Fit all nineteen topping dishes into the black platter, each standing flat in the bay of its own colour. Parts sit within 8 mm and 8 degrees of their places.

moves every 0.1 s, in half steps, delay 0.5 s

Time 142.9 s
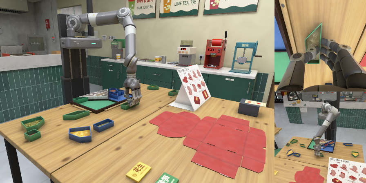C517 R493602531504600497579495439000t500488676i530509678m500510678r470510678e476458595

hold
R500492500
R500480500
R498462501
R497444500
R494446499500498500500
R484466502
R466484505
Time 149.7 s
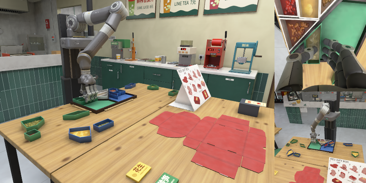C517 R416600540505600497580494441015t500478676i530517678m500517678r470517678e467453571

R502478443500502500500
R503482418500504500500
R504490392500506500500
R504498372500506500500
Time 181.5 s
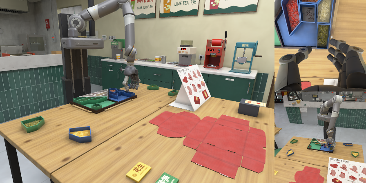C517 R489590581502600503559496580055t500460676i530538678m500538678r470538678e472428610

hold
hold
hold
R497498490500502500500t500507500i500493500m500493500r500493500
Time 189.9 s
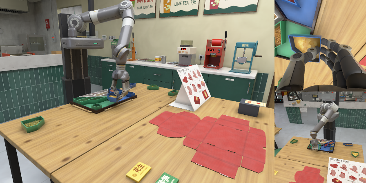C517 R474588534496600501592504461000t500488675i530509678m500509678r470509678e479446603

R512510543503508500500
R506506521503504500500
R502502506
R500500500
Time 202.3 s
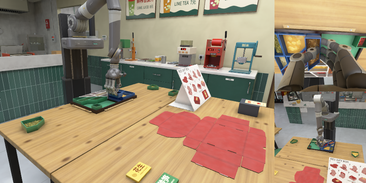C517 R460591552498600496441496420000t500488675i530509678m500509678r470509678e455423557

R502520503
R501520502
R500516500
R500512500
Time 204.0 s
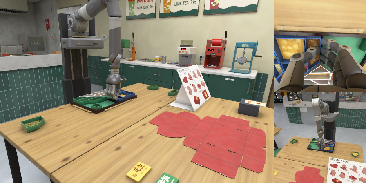C517 R460600553498600496440496420000t500487675i530509678m500510678r470510678e457432551

Rt500498500m500503500r500503500
hold
hold
hold
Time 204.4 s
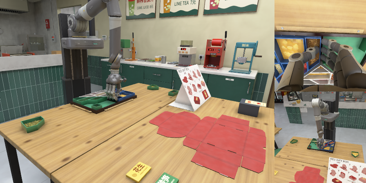C517 R460600553498600496440496420006t500484675i530513678m500513678r470513678e457432551

R498494501
R498486501
R500474500
R503468500t500498500i500502500m500502500r500502500
R511470504498496501500
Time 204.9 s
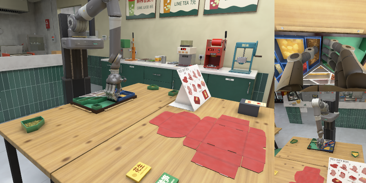C517 R460600553498600496440496420012t500481676i530517678m500517678r470517678e457432551

R521474512500492503500i500501500r500501500
R542478523500484503500
R562480533498478501500
R580488543498470501500e546500618
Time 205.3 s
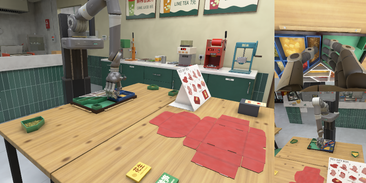C517 R460595553498600496440496420013t500481676i530517678m500517678r470517678e456427554

R592496549498466501500e541510614
R598500554496462501500e535518614
R610500560496458501500e528524614
R617500565496456501500
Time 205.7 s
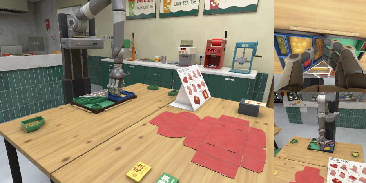C517 R469590558497600496450495414016t500479676i530519678m500519678r470519678e464423573

R619500565496454501500
R619500565497454500500
R618500564496456498500
R619500561496456498500
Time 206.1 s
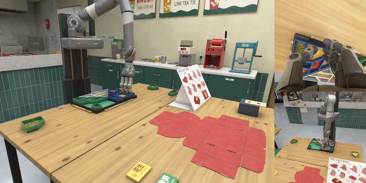C517 R491589569498600493476493403016t500479676i530519678m500519678r470519678e471426598

R619500565496454498500
R620502563496454498500
R618500564498454497500
R617502562498456497500
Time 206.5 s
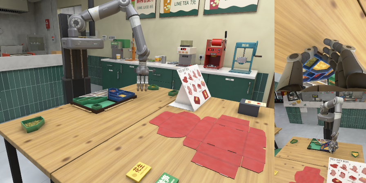C517 R517589583501599490511490401016t500479676i530519678m500519678r470519678e475435616

R613504560498458497500
R605508556499460496500
R590510547499464496500
R577514539499470496500
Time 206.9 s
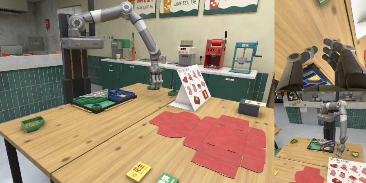C517 R540590596504599488540488409016t500479676i530519678m500519678r470519678e477444623

R561520531500478497500
R546524521500484497500
R524518509502490496500
hold
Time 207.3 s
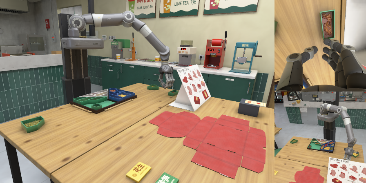C517 R567591610509599489569486429016t500479676i530519678m500519678r470519678e480464624

hold
hold
hold
hold
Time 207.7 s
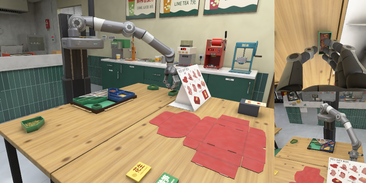C517 R577595615511599490577485439016t500479676i530519678m500519678r470519678e481481621

hold
hold
R498508501
R498518504
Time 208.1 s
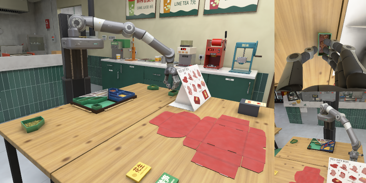C517 R577595615512599490577484439016t500479676i530519678m500519678r470519678e481480621

R497528502
R500528500
R499524498
R500516500
hold
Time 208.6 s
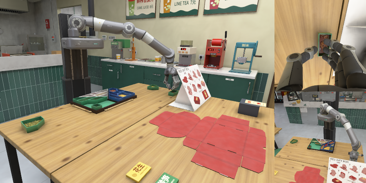C517 R576597616512599490577484438016t500479676i530519678m500519678r470519678e481482620

hold
R500500500
Rt500504500i500496500m500496500r500496500
Ri500495500m500495500r500495500
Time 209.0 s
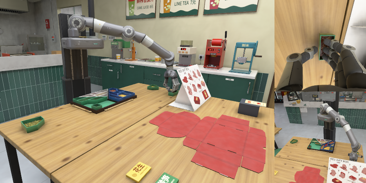C517 R576602616512599490577484438016t500479676i530519678m500519678r470519678e480488619

Rt500504500i500495500m500495500r500495500
Rt500504500i500495500m500495500r500495500
Rt500504500i500495500m500495500r500495500
Rt500504500i500495500m500495500r500495500
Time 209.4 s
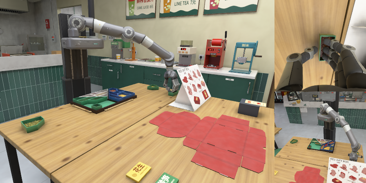C517 R576603616512599490577484438015t500480676i530518678m500518678r470518678e480489619

Rt500504500i500495500m500495500r500495500
Rt500501500i500499500m500499500r500499500
Rt500506497i500497498m500497498r500497498
Rt500512494i500494497m500494497r500494497
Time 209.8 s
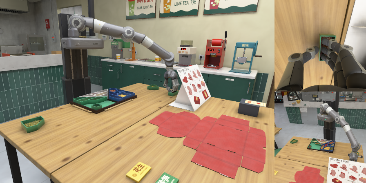C517 R576603616512599490577484438004t500485676i530512678m500512678r470512678e480489619

Rt500516492i500492496m500492496r500492496
hold
Rt500515493i500492497m500492497r500491497
hold
hold
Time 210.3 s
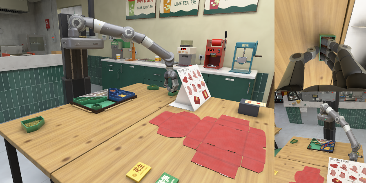C517 R576603616512599490577484438000t500487675i530509678m500509678r470509678e480489619

R500486500
R500470500
R501450502
R497440500
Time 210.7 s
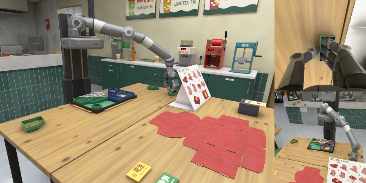C517 R576603616512599490577484438000t500488675i530509678m500509678r470508678e480489619

R490452493498498501500
R476474485498492501500
R459486476498486501500
R446486468500480500500
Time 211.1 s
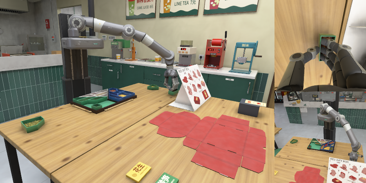C517 R577597616513599490577484439000t500487675i530509678m500509678r470508678e481481621

R429490459500476500500
R416494451500472500500
R406498445500466503500
R396498438500462503500
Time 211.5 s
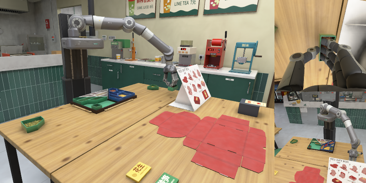C517 R572590613513599490581484443000t500487675i530509678m500508678r470508678e481466622

R385500434501460502500
R381500432501458502500
R380500430500458503500
R381498432500458503500
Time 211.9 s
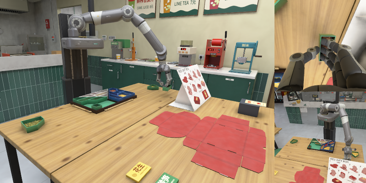C517 R554588603515599493591483462000t500487675i530509678m500509678r470508678e479446615

R383500431501458502500
R381500429501458502500
R381500429501460502500
R383500431501460502500
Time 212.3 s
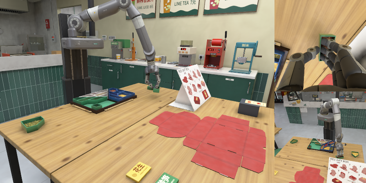C517 R529588588517599498598483493000t500487675i530509678m500509678r470508678e474432595

R383500431501458502500
R381500429501458502500
R383500431501458502500
R383502431501458502500
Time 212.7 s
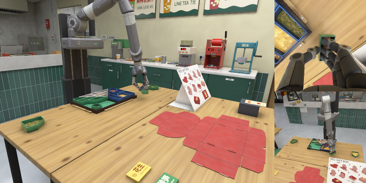C517 R503588573516599503595484525000t500487675i530509678m500509678r470508678e464425571

R387502433501460502500
R399504439500464500500
R414506449500470500500
R438510464500478503500
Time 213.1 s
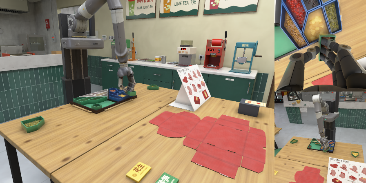C517 R477588558514599509582484554000t500487675i530509678m500509678r470508678e449423549

R460510477500486503500
R482506489
hold
R500498500500500500500
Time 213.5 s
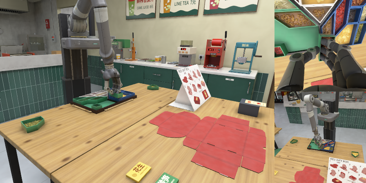C517 R455589545511599512564483575000t500488675i530509678m500509678r470508678e430424532

hold
hold
hold
R499502498502498499500
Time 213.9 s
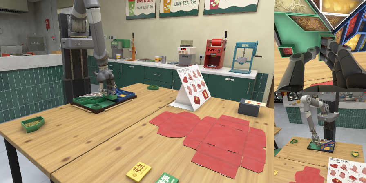C517 R449591542510599513559484579000t500488675i530509678m500509678r470508678e425425529

R499506498503496498500
R499510498503498498500
R500514500
R498518501
R497520502
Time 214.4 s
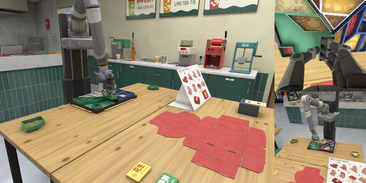C517 R449590542510599513559484579000t500488675i530509678m500509678r470508678e425425529

R498520501
R498520501
R505516504
R508512507
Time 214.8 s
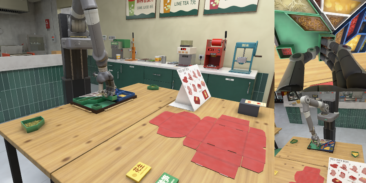C517 R449593542511598515558482580000t500488675i530509678m500509678r470508678e423429525

R504510505
R501508502
hold
hold
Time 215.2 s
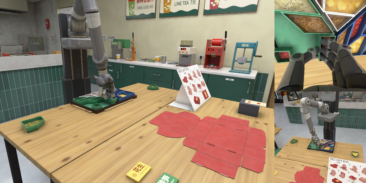C517 R449598542511598515558482580000t500487675i530509678m500509678r470508678e427433525

hold
Rt500507497i500496498m500496498r500496498
Rt500499500i500499500m500499500r500499500
Rt500498500i500502500m500502500r500502500
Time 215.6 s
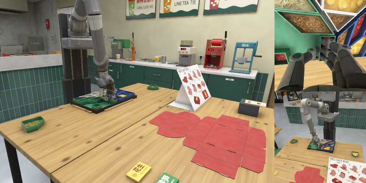C517 R450600543511598515558482580000t500487675i530509678m500509678r470508678e429434526

Rt500498500i500503500m500503500r500503500
Rt500497500i500504500m500504500r500504500
Rt500495500i500506500m500506500r500507500
Rt500495500
Rt500498500m500504500
Ri500502500
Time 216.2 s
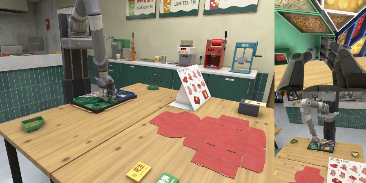C517 R450600543511598515558482580001t500485675i530510678m500510678r470509678e429434526

hold
hold
hold
R500494500
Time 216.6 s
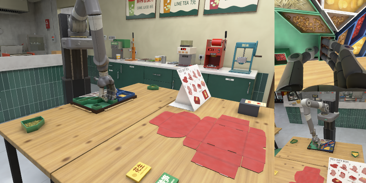C517 R450600543511598515558482580012t500481675i530516678m500515678r470516678e429434526

R500486500
R500476500
R500468503t500499500i500502500m500502500r500502500
R506470511500496500500
R516474521500492500500i500501500
R528478541498484501500
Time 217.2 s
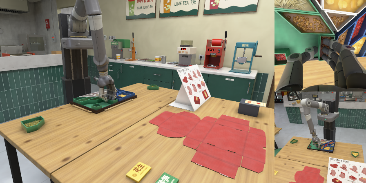C517 R450599543511598515558482580013t500481675i530517678m500517678r470517678e428433526

R543480560498476501500
R557488579497470502500
R564496592497466502500
R570500600497462502500
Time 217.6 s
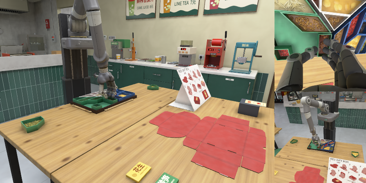C517 R451593544511598515556482581015t500480675i530518678m500518678r470518678e427427528

R575498606496458501500
R576498611494456502500
R577500612494458502500
R576500611496458501500
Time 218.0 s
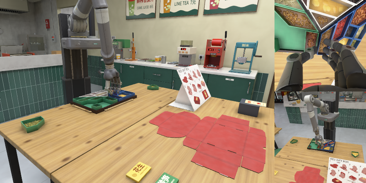C517 R461589558507599515540484590016t500480675i530518678m500519678r470519678e444423543

R576498608496458498500
R577498609496458498500
R577500612496458498500
R576500611496458498500e535528566
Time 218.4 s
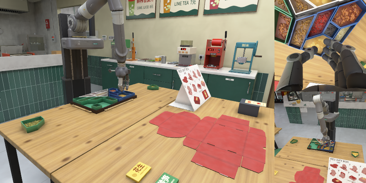C517 R477589582501599512509488599016t500480675i530518678m500519678r470519678e460424564

R577498609496458498500
R576498611495458496500
R576500611496458495500
R576502611496458495500
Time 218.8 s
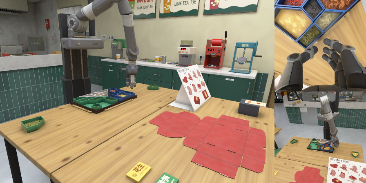C517 R494589606498600509477491597016t500480675i530518678m500519678r470519678e469429578

R576504608496458495500
R569508601498460497500
R559514588498466497500
R547520565499474496500
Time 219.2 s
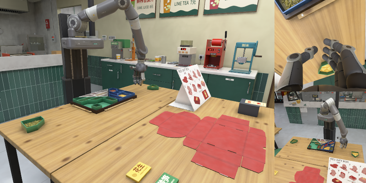C517 R511589630497600504447495585016t500480675i530518678m500519678r470519678e476438592

R532522546499482496500
R518516524499490496500
hold
hold
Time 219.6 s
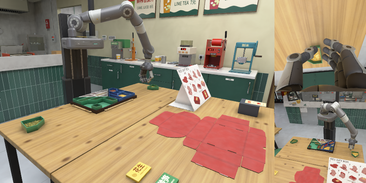C517 R527591653497600501424497565016t500480675i530518678m500519678r470519678e481451607

R499500498
hold
hold
hold
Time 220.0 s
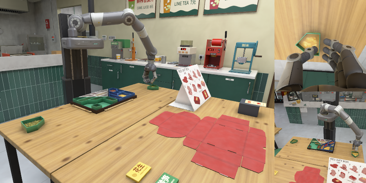C517 R533594662499600500417499555016t500480675i530518678m500519678r470519678e481457612

R499510498
R499520496
R499528498
R500530500
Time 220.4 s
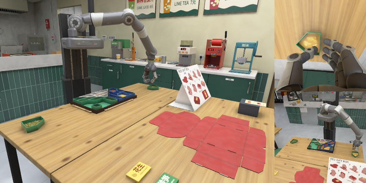C517 R533595662500600500417500555016t500480675i530518678m500519678r470519678e481457612

R500526500
R500516500
R500508500
R499502498
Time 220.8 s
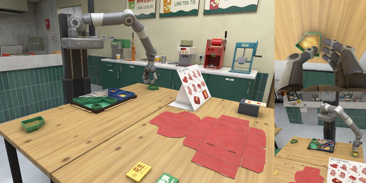C517 R533597662500600500417500555016t500480675i530518678m500519678r470519678e482459612

hold
Rt500503500i500496500m500496500r500495500
Rt500504500i500495500m500495500r500494500
Ri500495500m500495500
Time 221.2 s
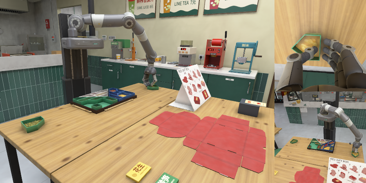C517 R533602662500600500417500555016t500480675i530518678m500519678r470519678e482464614

Rt500504500i500495500m500495500r500494499
Rt500504501i500495500m500495500r500494500
Rt500504500i500495500m500495500r500495500
Rt500505500i500495500m500495500r500496500
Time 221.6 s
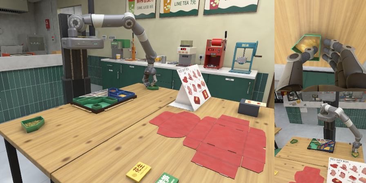C517 R533602662500600500417500555013t500481675i530517678m500517678r470517678e482463613

Rt500503498i500499499m500499499r500498498
Rt500509496i500496498m500496498r500495498
Rt500515492i500493496m500493496r500492496
Rt500516492i500492496r500491496
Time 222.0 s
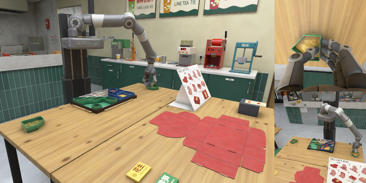C517 R533602662500600500417500555003t500485676i530511678m500511678r470510678e482463613

Ri500492497m500492497
Ri500492497
Rt500515493
hold
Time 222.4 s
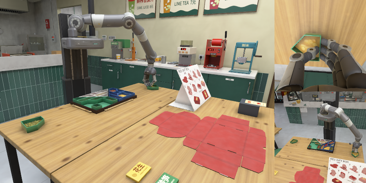C517 R533603662500600500417500555000t500487675i530509678m500509678r470509678e482464613

R500496500
R500486500
R500472500
R500450500
R499438498500502500500
R492452493500508500500
